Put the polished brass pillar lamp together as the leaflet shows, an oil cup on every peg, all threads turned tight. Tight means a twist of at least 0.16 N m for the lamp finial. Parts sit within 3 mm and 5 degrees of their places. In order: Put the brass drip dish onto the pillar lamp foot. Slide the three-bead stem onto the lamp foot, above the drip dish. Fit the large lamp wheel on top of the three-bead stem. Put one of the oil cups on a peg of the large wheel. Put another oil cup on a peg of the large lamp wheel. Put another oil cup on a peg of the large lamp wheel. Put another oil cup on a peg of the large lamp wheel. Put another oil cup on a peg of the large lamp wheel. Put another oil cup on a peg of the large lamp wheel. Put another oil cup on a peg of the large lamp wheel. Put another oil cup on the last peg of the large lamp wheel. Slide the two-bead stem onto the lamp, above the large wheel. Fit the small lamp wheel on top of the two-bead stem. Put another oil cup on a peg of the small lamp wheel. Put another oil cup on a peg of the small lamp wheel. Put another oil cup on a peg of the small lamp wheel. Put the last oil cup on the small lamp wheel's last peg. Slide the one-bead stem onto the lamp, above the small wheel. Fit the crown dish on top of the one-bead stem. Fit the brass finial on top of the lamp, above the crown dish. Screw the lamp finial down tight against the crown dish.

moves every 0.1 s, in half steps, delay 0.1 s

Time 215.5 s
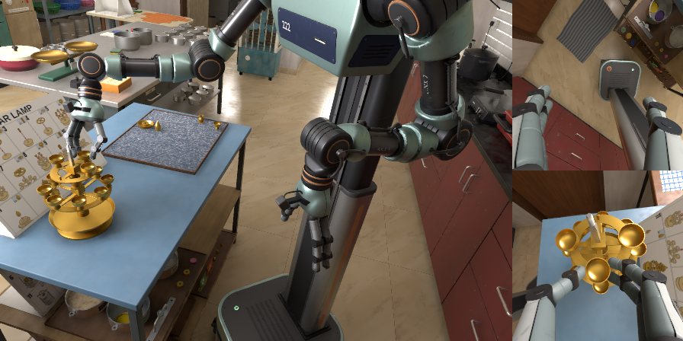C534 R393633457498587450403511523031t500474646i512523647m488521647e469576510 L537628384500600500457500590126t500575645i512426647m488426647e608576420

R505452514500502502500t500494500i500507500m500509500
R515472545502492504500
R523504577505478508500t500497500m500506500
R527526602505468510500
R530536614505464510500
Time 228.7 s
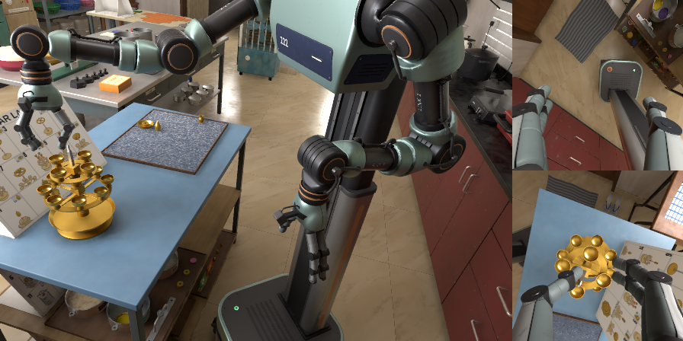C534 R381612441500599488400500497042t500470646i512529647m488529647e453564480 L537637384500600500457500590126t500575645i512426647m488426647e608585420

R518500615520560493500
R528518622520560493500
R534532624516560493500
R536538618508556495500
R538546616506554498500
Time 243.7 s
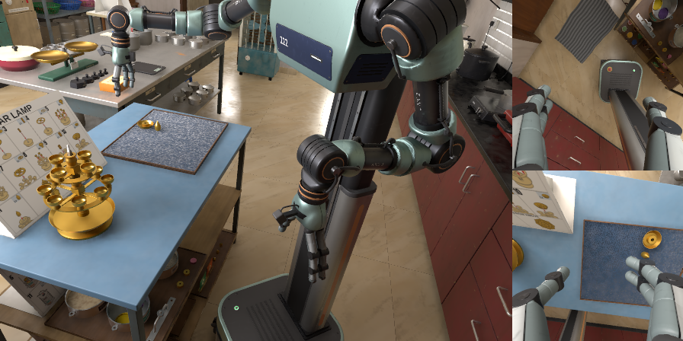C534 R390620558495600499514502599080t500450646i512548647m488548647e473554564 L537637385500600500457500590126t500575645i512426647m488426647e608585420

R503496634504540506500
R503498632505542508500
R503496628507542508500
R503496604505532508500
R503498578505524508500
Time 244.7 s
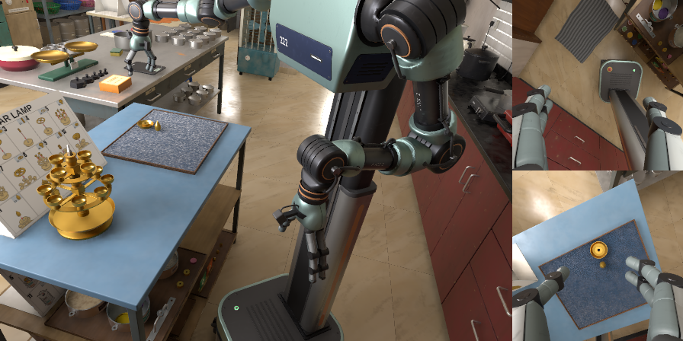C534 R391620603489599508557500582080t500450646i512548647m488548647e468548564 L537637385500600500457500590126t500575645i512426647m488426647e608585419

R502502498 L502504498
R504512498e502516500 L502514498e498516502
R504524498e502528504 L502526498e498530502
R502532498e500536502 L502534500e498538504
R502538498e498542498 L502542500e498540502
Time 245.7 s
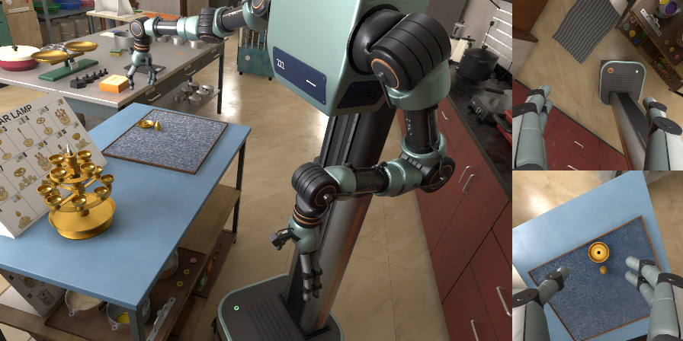C534 R391639603489599508557500582080t500450646i512548647m488548647e467566563 L537656385500600500457500590126t500575645i512426647m488426647e608602419

R502538500e498540498 L502540498e498540502
R502536498e500540500 L502538498e498540502
R502538498e500542500 L502540498e498542502
R502538500e500542500 L502540500e498542504
R502540498e500542500 L502542500e498542502
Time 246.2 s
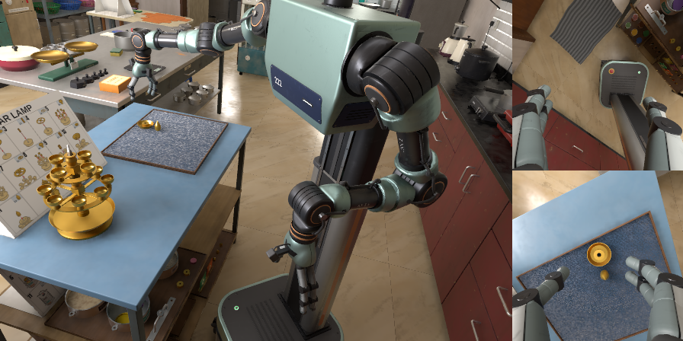C534 R391649603489599508557500582080t500450646i512548647m488548647e467577563 L537666385500600500457500590126t500575645i512426647m488426647e608613419

R502538498e500542500 L502540498e498542502
R504538498e500542500 L502540498e498542502
R504536498e500540500 L502538498e500540502
R502534500e500538500 L502538500e500540502
R502538500e500542500 L502540500e500542502
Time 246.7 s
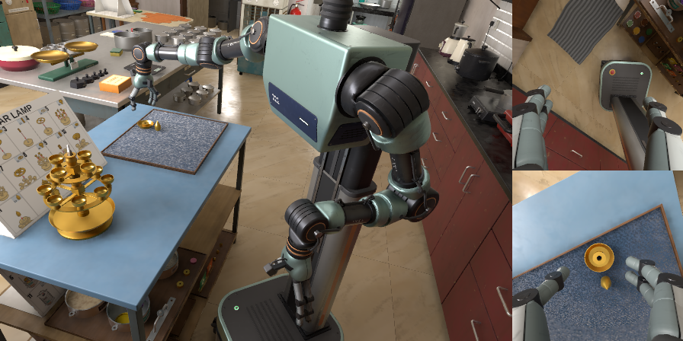C534 R391660603489599508557500582080t500450646i512548647m488548647e467588563 L537677384500600500457500590126t500575645i512426647m488426647e608624419

R502540500e500542500 L502542498e498542502
R502538498e500542500 L502540498e498542502
R502534498e502540502 L502536498e498542502
R502524500e505534508 L502526500e498540502
R504514500e504522506 L502518500e498528502
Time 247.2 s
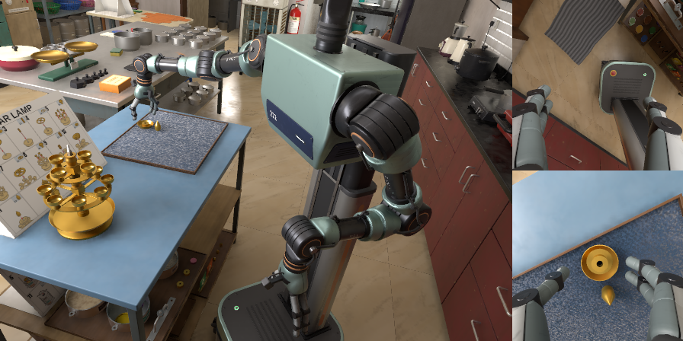C534 R390671603489599508557500582080t500450646i512548647m488548647e468599564 L537688384500600500457500590126t500575645i512426647m488426647e608636419

R504504500
hold
hold
hold
R502498498
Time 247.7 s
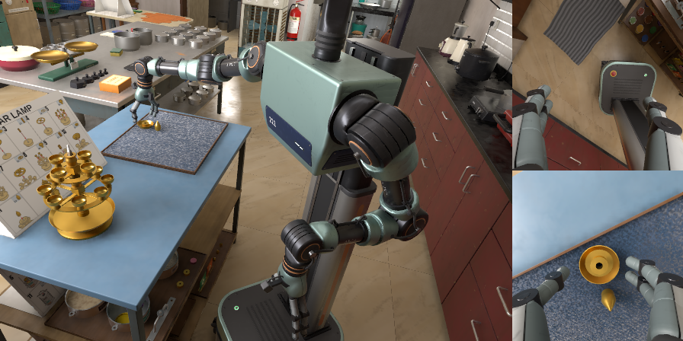C534 R391673603489599508557500582080t500450646i512548647m488548647e468600564 L537690385500600500457500590126t500575645i512426647m488426647e608637420

R502500498t500504500i500497500m500497500
R506514498t500506500i500496500m500495500
R510528499i500496500m500495500
R510534499i500496500m500495500
R506530498i500495500m500495500
R502518498t500504500i500495500m500495500 L502500498
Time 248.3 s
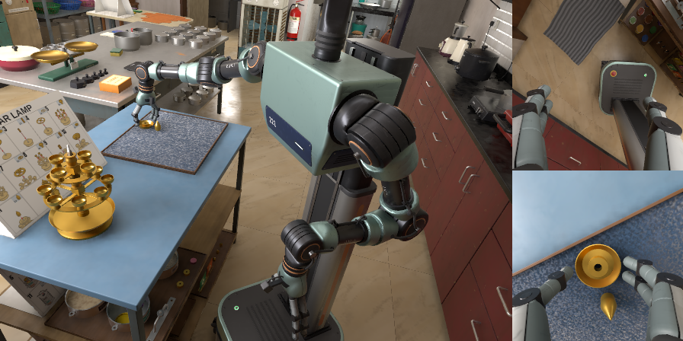C534 R392679603489599508557500582070t500456646i512543647m488542647e467603562 L537690385500600500457500590126t500575645i512426647m488426647e608637420

Ri500495500m500495500
R502498498t500499500i500501500m500495500
Rm500499500
Rt500504500i500497500m500498500
Rt500508499i500494499m500495499
Rt500510499i500493499m500494499
Ri500493499m500493499
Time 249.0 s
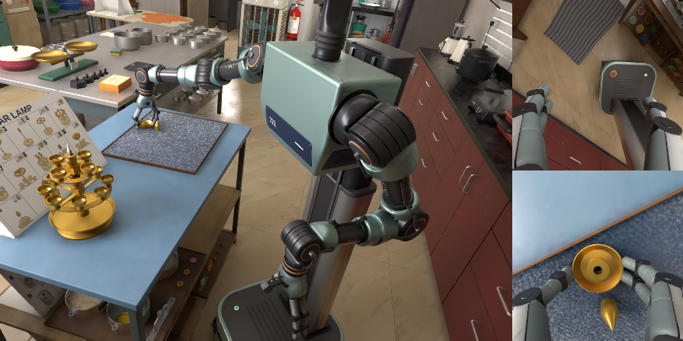C534 R392681603489599508557500582064t500459646i512541647m488539646e466604561 L537690385500600500457500590126t500575645i512426647m488426647e608637419

hold
Ri500493500m500493500
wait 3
R502496498
hold
hold
R502496498
R502492498 L502496498
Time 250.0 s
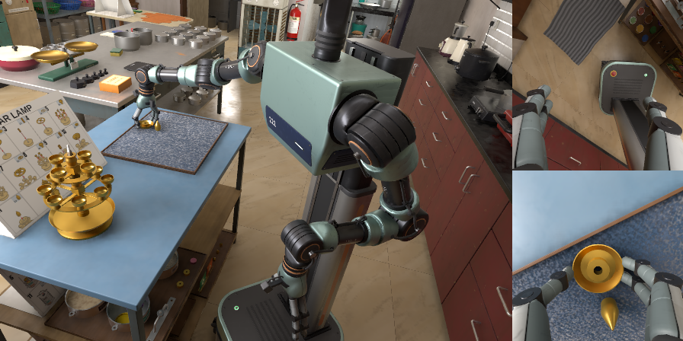C534 R392681603489599508557500582064t500459646i512541647m488539647e466604561 L537690385500600500457500590126t500575645i512426647m488426647e608637419

R502484498e502488502 L502488498e498488502
R502474500e500476500 L502476500e498474504
R504464500e500466498 L502468500e498464504
R504456498e500460500 L504462498e498460502
R504450498e504456504 L502454498e498460502
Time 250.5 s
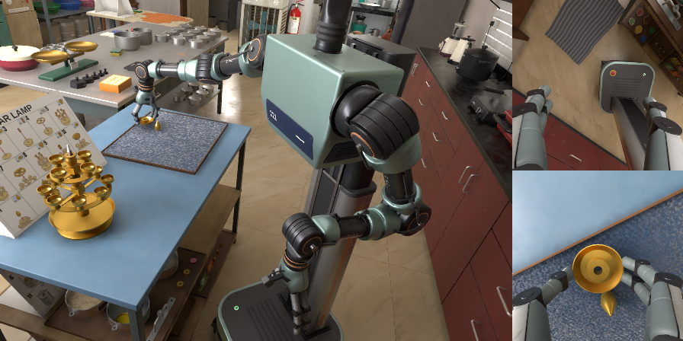C534 R392674603489599508557500582064t500459646i512541647m488538647e467597561 L537682385500600500457500590126t500575645i512426647m488426647e608630419

R504442498e507454508 L502446498e498460502
R502448500e502456504 L502450500e498458502
R502454500e498458500 L502458500e498460504
R502456498e500460500 L502462498e498460504
R502456498e500460500 L502460498e498460502
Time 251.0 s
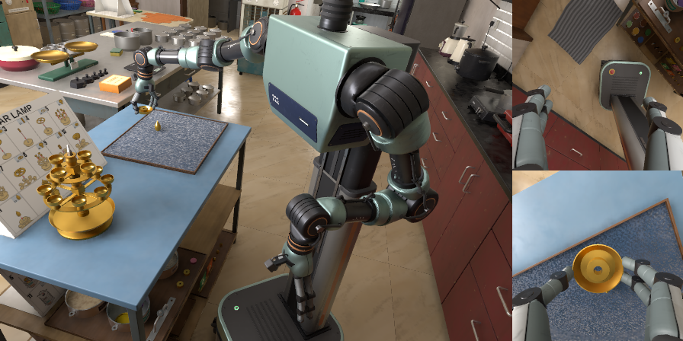C534 R392661603489599508557500582064t500459646i512541647m488538647e468585563 L537670385500600500457500590126t500575645i512426647m488426647e608619419

R504458500e500460498 L502460498e500458502
R504456500e500458500 L502460498e500458502
R502454498e500458500 L504458498e498460502
R502454498e500458500 L504458498e498460504
R502458498e498460498 L502462500e498460504
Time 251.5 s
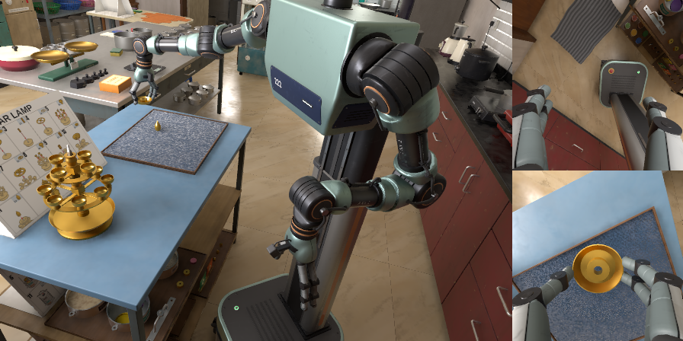C534 R392649603489599508557500582064t500459646i512541647m488538647e468573563 L537658384500600499457500590126t500575645i512426647m488426647e608608419

R504456500e500460500 L502460500e498460504
R504456500e500460500 L502460498e498460502
R504456498e500458500 L502460498e500460502
R502456498e500460500 L504460498e498460502
R502454498e500460500 L504458498e498460502
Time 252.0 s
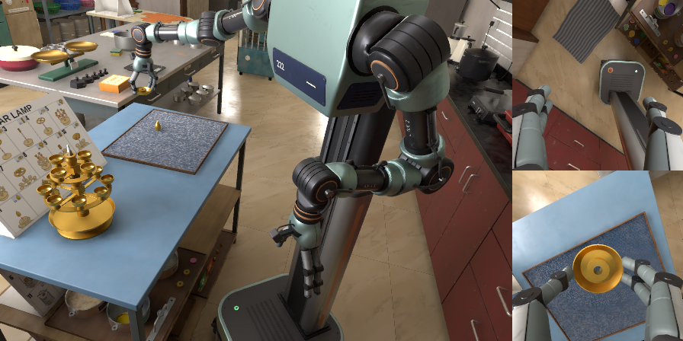C534 R392638603489599508557500582064t500459646i512541647m488538647e468563563 L537647385500600500457500590126t500575645i512426647m488426647e608597419

R504456500e500460500 L502460498e498460504
R504460500e498460498 L502462500e498460504
R502458498e498460498 L502460500e498458504
R502456498e500460498 L504460498e500460502
R504454498e500460500 L504460498e498460502
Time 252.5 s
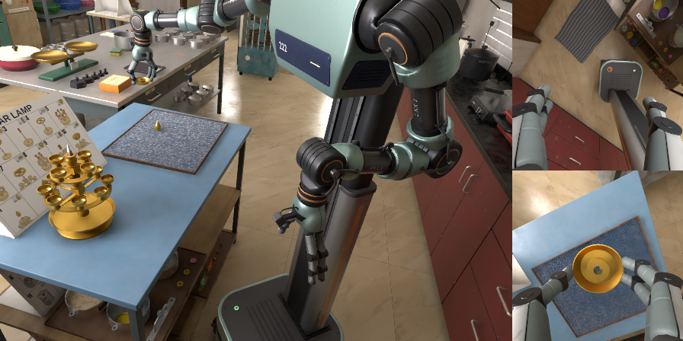C534 R392628603489599508557500582064t500459646i512541647m488538647e468552562 L537636385500600500457500590126t500575645i512426647m488426647e608586419

R504456498e500460500 L504462498e498460502
R504462498e496462496 L502466498e498460504
R504472498e493468490 L502476498e498462504
R502482498e493480492 L502484498e498476504
hold
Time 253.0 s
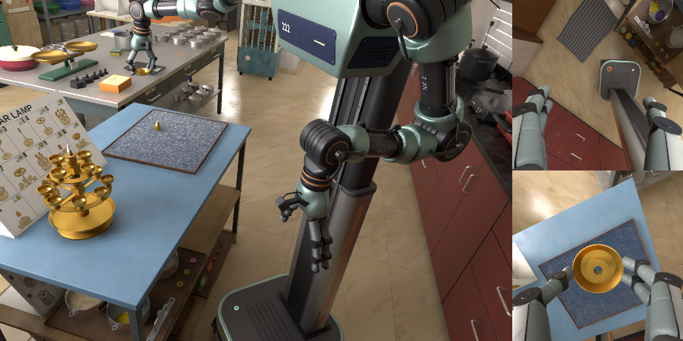C534 R392620603489599508557500582064t500459646i512541647m488538647e467543561 L537629385500600500457500590126t500575645i512426647m488426647e608576419

hold
hold
hold
R501496492
R491508462500496500500
R483520429500488500500
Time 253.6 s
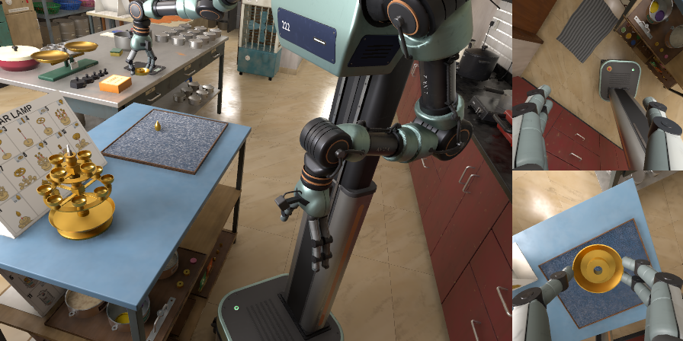C534 R391620601489599508557500582064t500459646i512541647m488538647e467544561 L537629385500600500457500590126t500575645i512426647m488426647e608576419

R481518397500482502500 L502498498
R488510375500480502500
R497502366500478500500
R501496366498478500500
R503492362498476500500
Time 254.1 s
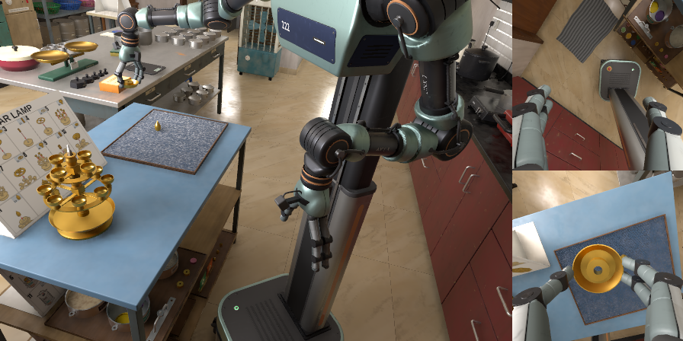C534 R387624570487599506541499591064t500459646i512541647m488538647e473552560 L537629385500600500457500590126t500575645i512426647m488426647e608576419

R507490361498476500500
R509486363498478500500
R509484365500478500500
R511480365500478500500
R515478361498476500500
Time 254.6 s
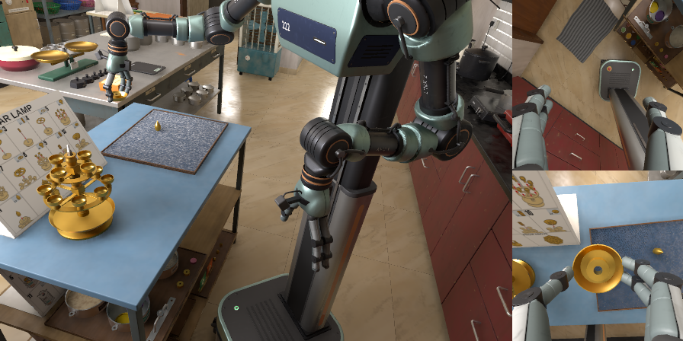C534 R389622532486599503520500598064t500459646i512541647m488538647e474565548 L537628385500600500457500590126t500575645i512426647m488426647e608576419

R515478367500478500500
R515478367500478500500
R515476369500478500500
R517476365498476500500
R519476368498478498500
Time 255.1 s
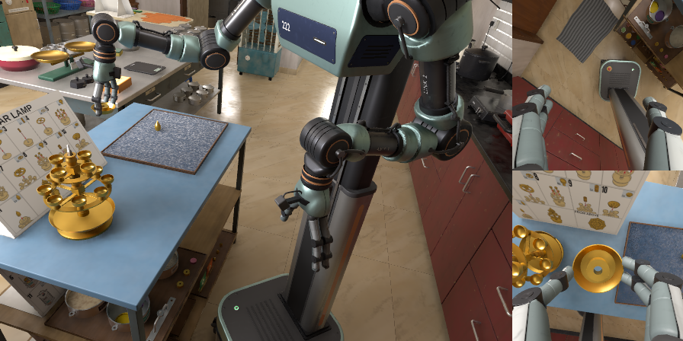C534 R392617495486599500499500600064t500459646i512541647m488538647e472576522 L537629384500600500457500590126t500575645i512426647m488426647e608576420

R519474364500478500500
R517476369500478500500
R518478373500478500500
R514492403500484500500
R512506435500488500500
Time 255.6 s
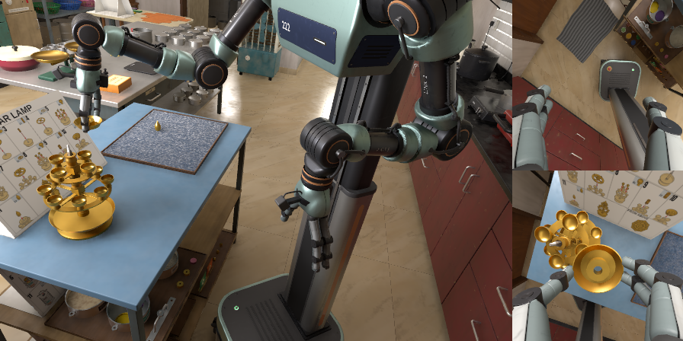C534 R396611459486599497478500598064t500458646i512541647m488538647e473577492 L537629384500600500457500590126t500575645i512426647m488426647e608576420

R508508467
hold
hold
hold
hold
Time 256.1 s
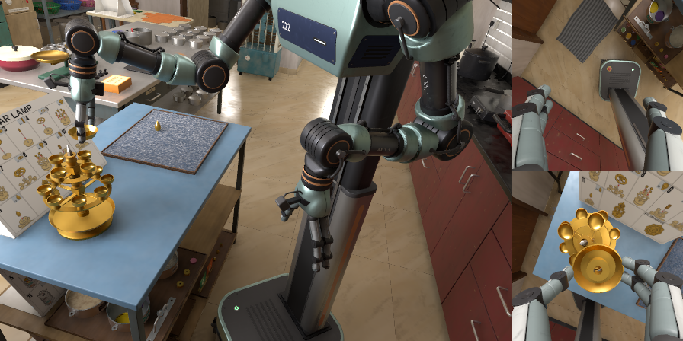C534 R397613453487599496474500597064t500459646i512541647m488538647e474577488 L537628384500600500457500590126t500575645i512426647m488426647e608576420

R502496500
R496498494
R487500483
R480500473
R478500471498500500500
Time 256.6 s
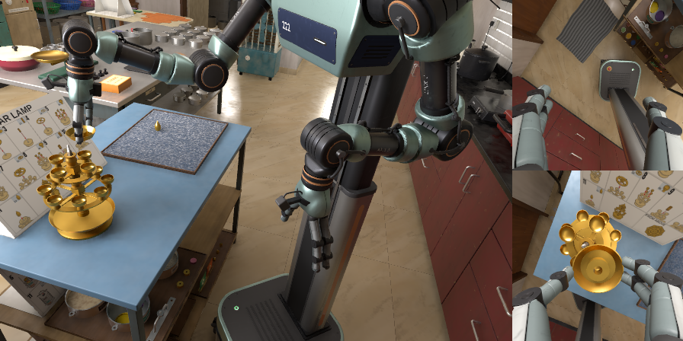C534 R395613450487599496474500597064t500459646i512541647m488538647e471575485 L537629384500600500457500590126t500575645i512426647m488426647e608576420

R480502475
R482506477
R489512485
R498518494
R500522500
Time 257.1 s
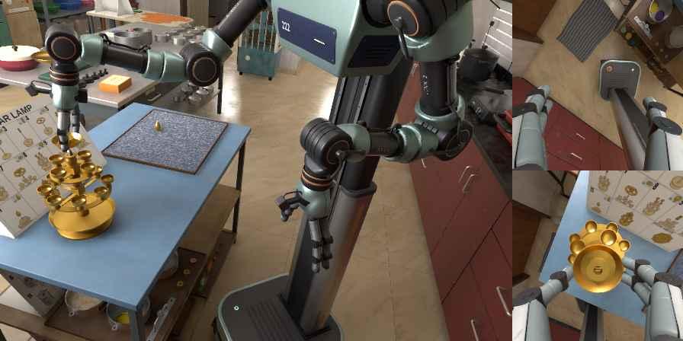C534 R390616444487599496474501597064t500459646i512541647m488538647e468571482 L537629384500600500457500590126t500575645i512426647m488426647e608576420

R502526502
R502524502
R502516502
R502508500
hold
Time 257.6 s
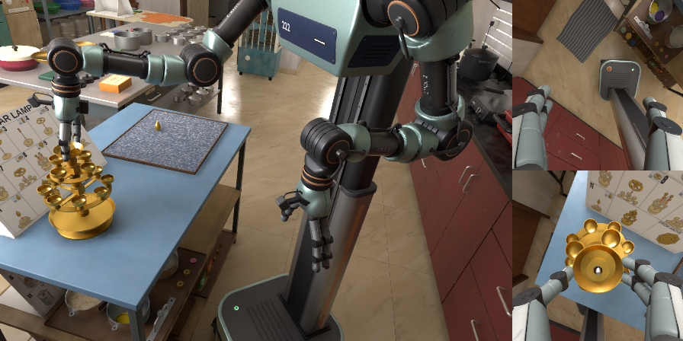C534 R390623444487599495474501597064t500459646i512541647m488538647e469572482 L537629384500600500457500590126t500575645i512426647m488426647e608576420

hold
hold
hold
R502498502
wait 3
Rt500504500i500496500m500497500
Rt500501500i500499500m500499500
Rt500499500i500502500m500501500
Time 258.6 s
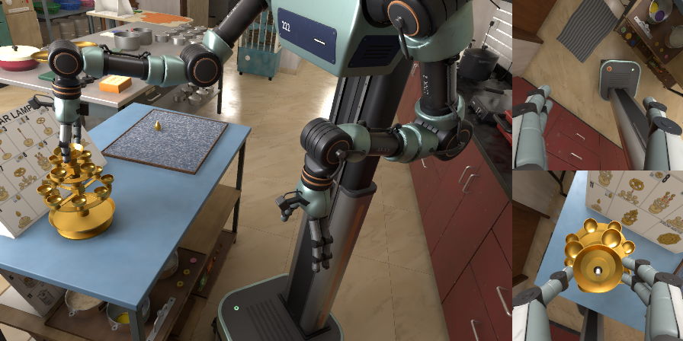C534 R390623444487599495474501597065t500458646i512541647m488539647e469572482 L537629384500600500457500590126t500575645i512426647m488426647e608576420

Rt500497500i500503500m500503500
Rt500496500i500504500m500504500
Rt500495500i500504500m500507500
R502498502t500497500i500502500
hold
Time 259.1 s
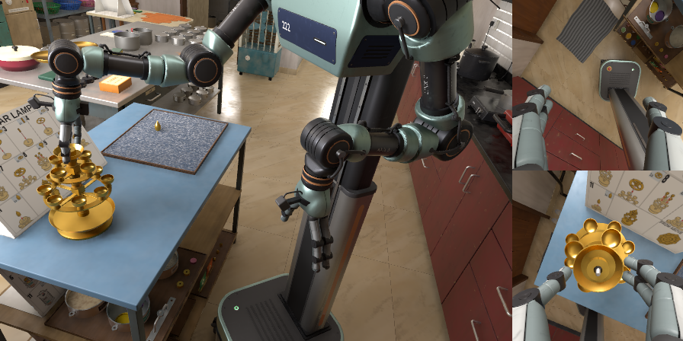C534 R390623444487599495474501597076t500452646i512546647m488545647e469572482 L537629384500600500457500590126t500575645i512426647m488426647e608576420

R502482504
R501452508500498500500
R492438533500490500500
R483448571500476498500
R475460604502464496500
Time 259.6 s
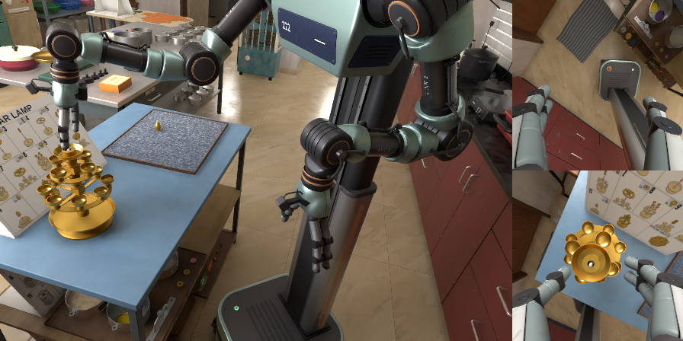C534 R388613452488599494466501594077t500452646i512546647m488546647e466571488 L537629384500600500457500590126t500575645i512426647m488426647e608576420

R468464624502458498500
R467468631502456498500
R473470630502454496500
R478472628502454496500
R483476631502454498500
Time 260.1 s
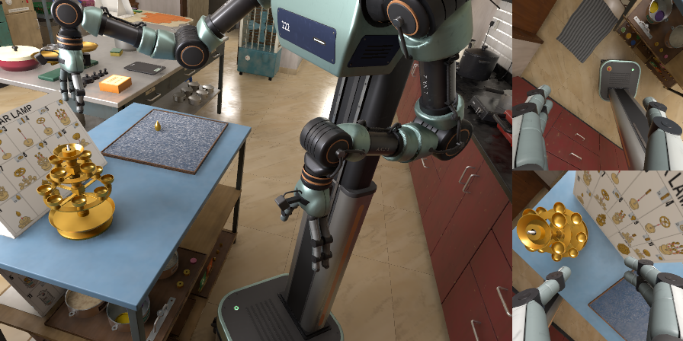C534 R379604487493599492430501571077t500452646i512546647m488546647e457566514 L537628384500600500457500590126t500575645i512426647m488426647e608576419

R489484631504454500500
R495488633504452500500
R503496630504452498500
R511502628504454498500
R517510627504454500500
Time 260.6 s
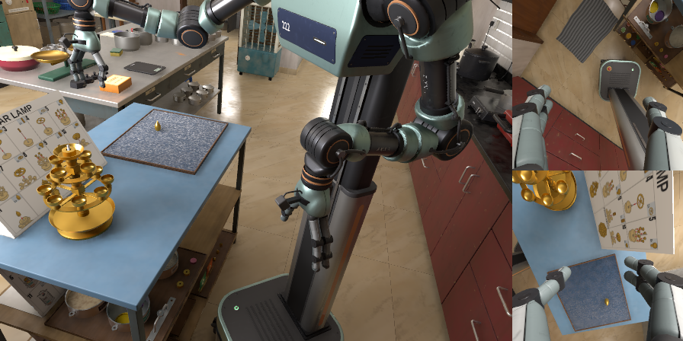C534 R378603523498600493406501534077t500452646i512546647m488546647e457557537 L537628385500600500457500590126t500575645i512426647m488426647e608576419

R525516627504454500500
R532522624504454500500
R540530624504452502500
R546536621502454502500
R550538617502456500500
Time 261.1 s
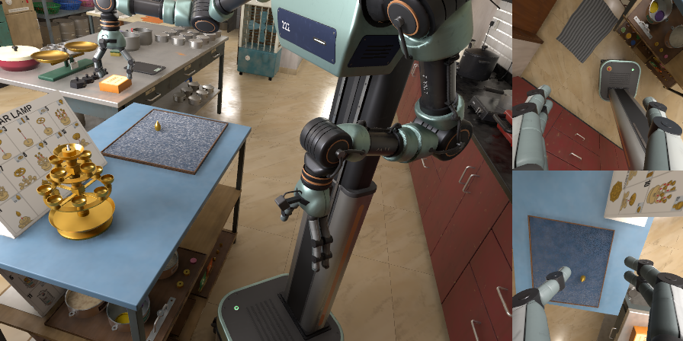C534 R387611558501600496400500491077t500452646i512546647m488546647e466550556 L537628385500600500457500590126t500575645i512426647m488426647e608576419

R552542615504456502500
R553542605504458502500
R555542603504460502500
R550540595502464502500
R546536583502468502500
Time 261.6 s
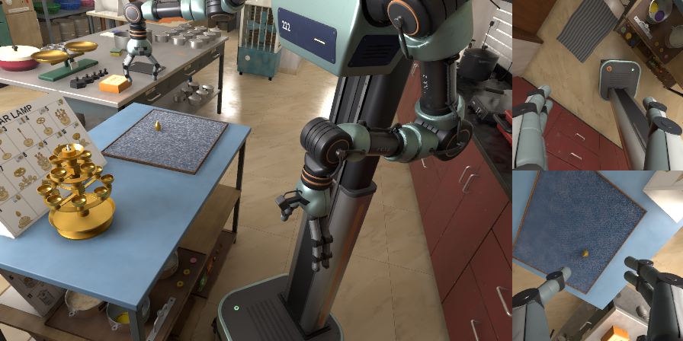C534 R401623588501600499411500454077t500452646i512546647m488546647e474544566 L537628385500600500457500590126t500575645i512426647m488426647e608576419

R538530562502474502500
R527520540502484500500
R511506517502494500500
hold
hold
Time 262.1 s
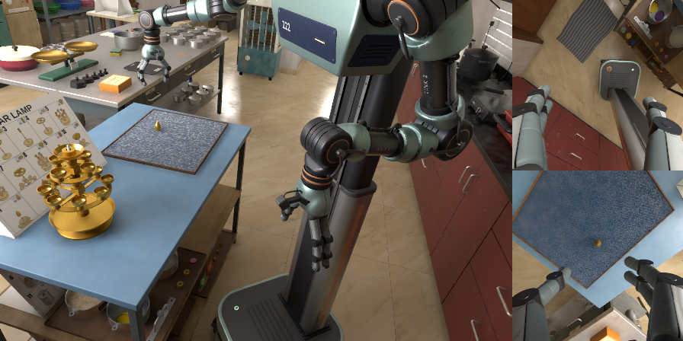C534 R406628598500600499418500443077t500452646i512546647m488546647e475544567 L537628385500600500457500590126t500575645i512426647m488426647e608576419

hold
hold
R504498498
R504498496
hold
hold
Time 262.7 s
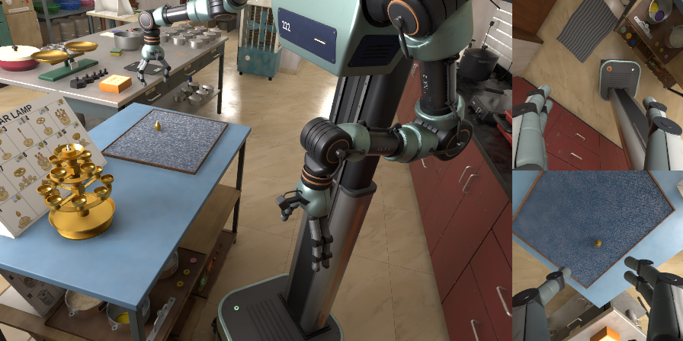C534 R406628597500600500418500443077t500452646i512546647m488546647e475544567 L537628385500600500457500590126t500575645i512426647m488426647e608576419

hold
R502500498 L502502498
R502508498e500512500 L502510498e498510504
R504520498e500524502 L502522500e498524504
R502530498e500534502 L502532500e498536504
R502540500e498544498 L502542498e500540502
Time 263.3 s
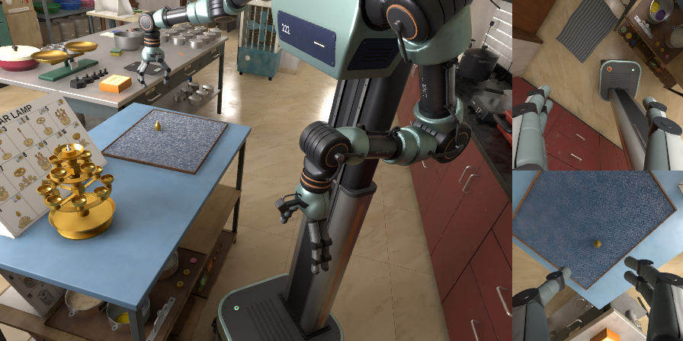C534 R406633597500600500418500443077t500452646i512546647m488546647e475549567 L537633385500600500457500590126t500575645i512426647m488426647e608581419

R502550498e495550492 L502552498e500540502
R502548498e495548492 L502550498e500540502
R500540498e498542498 L502542498e500540502
R502536500e500542500 L502540498e500542502
R504538500e500542500 L504540500e500542502
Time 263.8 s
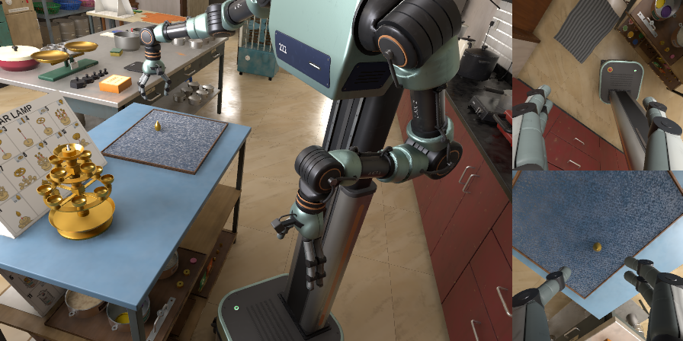C534 R406645597500600500418500443077t500452646i512546647m488546647e475561566 L537645385500600500457500590126t500575645i512426647m488426647e608592419

R504538500e500542500 L504540500e498542502
R502538498e500542500 L502540498e498542502
R502538498e500542500 L502540498e498542502
R502536498e500540500 L502538498e498540502
R502540500e498542498 L502542498e498540502
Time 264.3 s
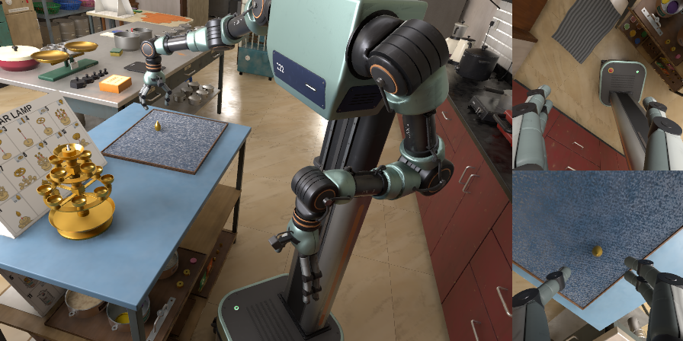C534 R406656597500600500418500443077t500452646i512546647m488546647e475573566 L537657385500600500457500590126t500575645i512426647m488426647e608604419

R502538500e500540500 L502540498e498540502
R502536498e500540500 L502538500e498540502
R502536498e500540500 L502540500e498542502
R502536500e500540500 L502538498e498540502
R502530500e502536504 L502532498e498540502
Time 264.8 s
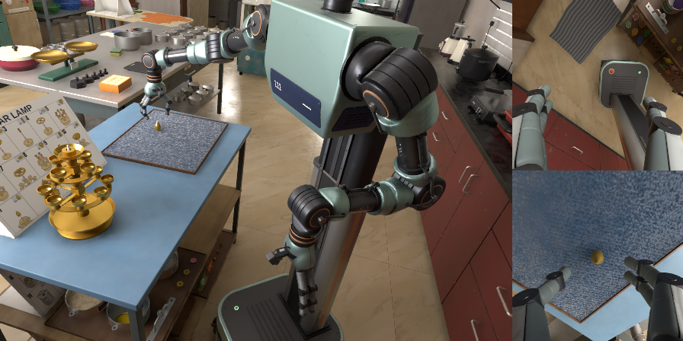C534 R406669597500600500418500443077t500452646i512546647m488546647e475584566 L537669385500600500457500590126t500575645i512426647m488426647e608615419

R502520498e505526508 L502522498e498536502
R502508498e502514506 L502510500e498520502
hold
hold
L502502498
